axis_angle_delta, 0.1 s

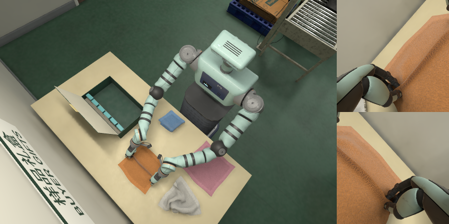R 683 -108 13, 1 0 -100, 100 -2 1, 0, tips 15 35 103, 22 46 104, 4 47 103. L 687 102 13, 1 0 -100, -100 2 -1, 1, tips 15 -34 103, 21 -47 104, 3 -47 104. Base. Camera 767 166 1257, -34 -23 -91, -69 72 7

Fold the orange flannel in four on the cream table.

right position: 0.0 0.0 -0.2; rotation: -0.25 0.96 0.10 0.3; thumb: 0.1 2.2 -1.1; index: -0.5 -1.5 -0.7; middle: 0.0 -0.6 -0.2
left position: 0.0 0.0 -0.2; rotation: 0.01 0.94 -0.34 0.2; gripper: 0.0; thumb: 0.1 -2.2 -1.1; index: -0.4 1.5 -0.7; middle: 0.1 0.7 -0.3
base: 0.0 0.0 0.0
